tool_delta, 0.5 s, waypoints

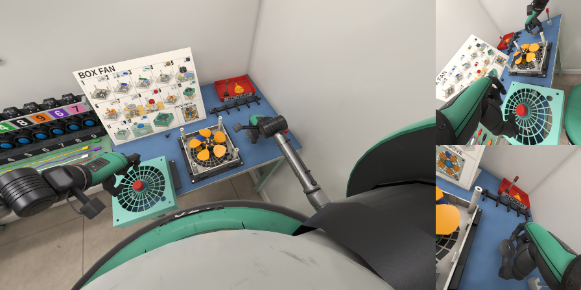R 145 592 404, -1 100 1, -3 -1 100, 23, tips 16 20 107, 17 72 108, 6 45 63, -10 43 56, -22 42 51. L -255 472 165, 1 100 0, -39 1 -92, 29, tips 16 -16 107, 16 -78 108, 6 -43 74, -10 -40 66, -21 -39 60. Base. Head -15 59. Camera 1435, 0 86 51, 100 0 0

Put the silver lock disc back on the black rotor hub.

R549487419500500500485t500507498i501492498m500500500r500500500l501500501 L500501500500501499501t500500500i500500501m500500500r500500500l500500500 B500500500
